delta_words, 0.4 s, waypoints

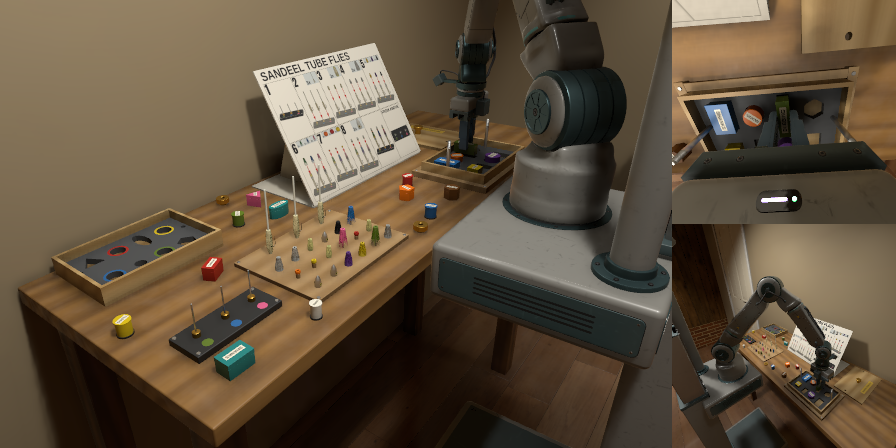R 309 433 1266, 0 100 0, 61 0 79, 16. Base. Camera 480, -1 46 89, 100 3 0

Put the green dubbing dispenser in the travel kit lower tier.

R down 3 near 1 tipaway 0 close 15 B500500500
